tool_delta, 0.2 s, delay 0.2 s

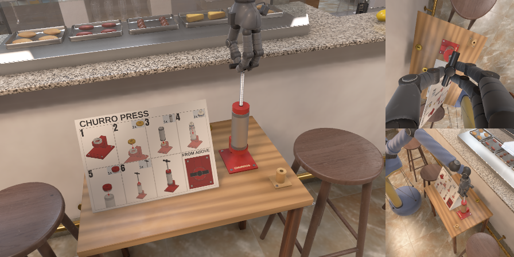R 129 365 851, -1 100 0, 47 0 -88, 13, tips 0 -20 176, 15 20 178, -15 11 178. Base. Camera 758, -3 57 82, 100 5 0

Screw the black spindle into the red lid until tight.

R500500502500500500487t500511496i500491497m500492497 B500500500
